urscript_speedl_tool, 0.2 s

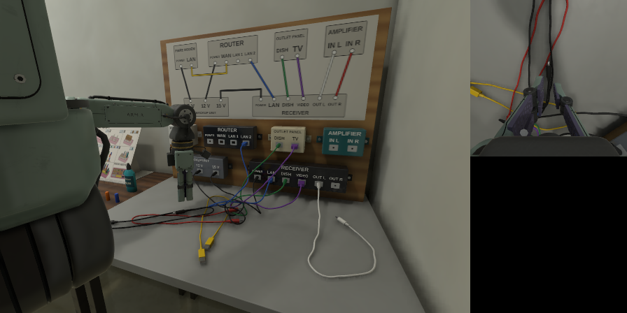R -166 282 626, -3 100 -2, -35 0 94, 18. Base. Camera 1130, 0 25 97, 100 2 0

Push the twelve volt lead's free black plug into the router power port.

speedl(in_tool([0.008, -0.001, 0.051, 0.00, 0.00, 0.00]), a=5)
rq_move(218)
set_base([0.000, 0.000, 0.00])
